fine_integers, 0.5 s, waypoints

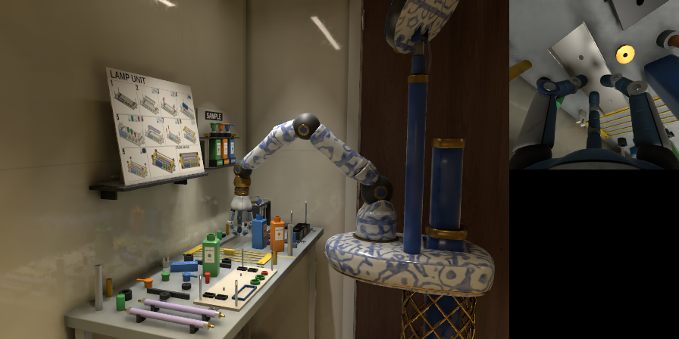R 587 5 44, 5 0 -100, -46 89 -2, 23, tips 0 -20 147, 17 10 146, -17 10 147. Base. Camera -37 1479 430, 35 -93 -8, -93 -36 0
58664,456,4406,-7291,30058,-128,2330,0,-1998,14674,1719,964,14631,-1659,979,14681,0,0,0

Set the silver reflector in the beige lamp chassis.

56372,2284,4310,-7592,30574,1673,2356,0,-2011,14676,1719,967,14717,-1710,990,14708,27,1,0
